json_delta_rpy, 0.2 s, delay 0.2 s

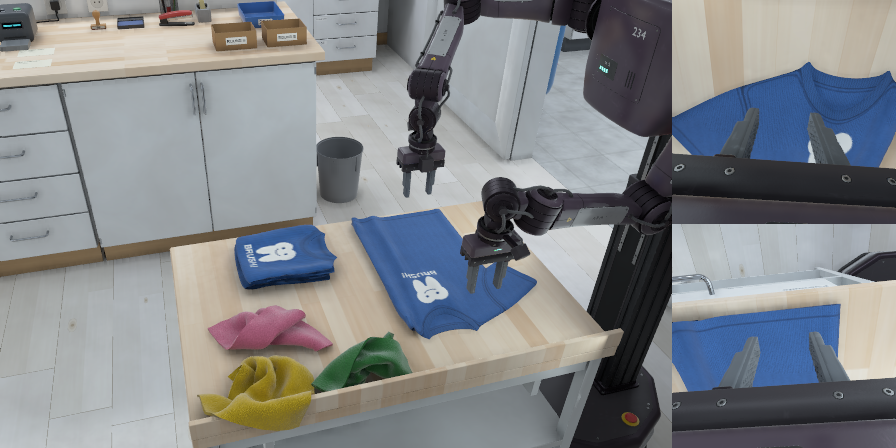R 485 -192 884, 0 1 -100, -100 -1 0, 50. L 486 192 883, 0 0 -100, 100 1 0, 50. Base. Camera 1058 1072 1713, -22 -79 -56, -97 26 2

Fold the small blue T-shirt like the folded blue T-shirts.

{"right": {"position": {"x": -0.9, "y": 0.3, "z": -13.7}, "rotation": {"roll": -0.4, "pitch": 0.1, "yaw": 0.0}}, "left": {"position": {"x": -1.4, "y": 0.4, "z": -14.3}}}
